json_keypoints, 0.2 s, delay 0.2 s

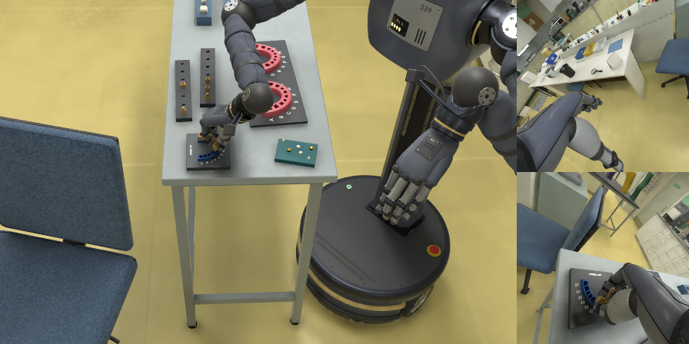R 532 -231 44, 2 -1 -100, 33 -94 2, 3, tips 15 33 124, 16 59 125, 6 44 69, -10 41 62, -21 40 56. L 534 298 334, 0 0 -100, -100 0 0, 96, tips 15 12 123, 21 -106 124, 4 -106 125, -13 -107 122, -28 -104 102. Base. Camera 1223 611 1178, -47 -46 -75, -73 69 3
{"right": {"points": [530.0, -229.6, 164.1, 528.3, -220.4, 43.9, 535.9, -242.4, 44.3], "thumb": [14.8, 33.3, 124.2], "index": [15.7, 59.3, 125.2], "middle": [6.3, 43.8, 69.1], "ring": [-9.9, 41.1, 61.6], "little": [-21.0, 40.2, 55.7]}, "left": {"points": [533.6, 297.9, 454.0, 475.5, 297.8, 334.1, 591.5, 297.9, 334.0], "thumb": [15.0, 12.0, 123.1], "index": [21.1, -105.7, 124.2], "middle": [4.0, -106.2, 125.3], "ring": [-12.6, -106.9, 121.5], "little": [-28.2, -104.4, 102.2]}, "base": [0.0, 0.0, 0.000]}

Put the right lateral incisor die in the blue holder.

{"right": {"points": [529.8, -229.4, 162.0, 528.5, -221.8, 41.9, 535.1, -240.6, 42.3], "thumb": [15.8, 36.3, 123.2], "index": [15.7, 57.0, 124.8], "middle": [6.2, 43.9, 68.4], "ring": [-10.0, 41.1, 61.2], "little": [-20.6, 40.2, 55.8]}, "left": {"points": [533.7, 297.9, 454.0, 475.6, 297.7, 334.0, 591.6, 297.8, 333.9]}, "base": [0.1, -0.1, 0.000]}
